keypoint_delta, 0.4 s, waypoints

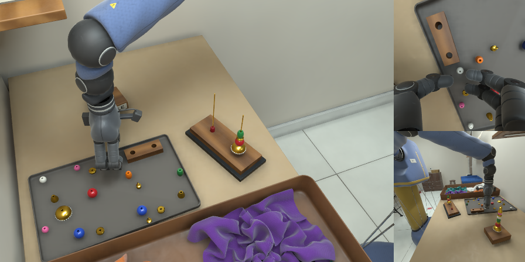R -209 776 602, -1 100 0, 4 0 -100, 21, tips 0 -23 159, 15 21 160, -15 21 160. Base. Camera 820, 1 75 66, 100 -1 0

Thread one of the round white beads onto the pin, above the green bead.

R499534499501499495500499504t500500500i500500500m500499500
